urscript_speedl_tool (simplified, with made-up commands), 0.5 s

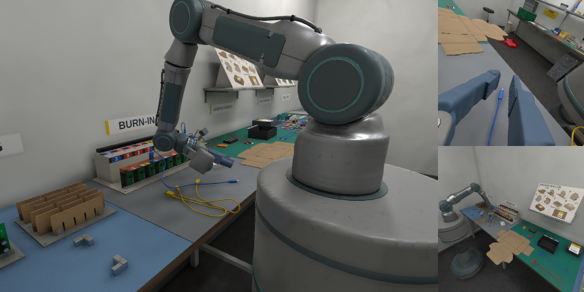R 38 294 828, 90 42 14, 19 -6 -98, 22. Base. Camera 1177, 0 27 96, 100 0 0

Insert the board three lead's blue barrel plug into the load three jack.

speedl(in_tool([-0.070, -0.005, 0.049, -0.04, 0.05, -0.03]), a=5)
rq_move(193)
set_base([0.000, 0.000, 0.000])
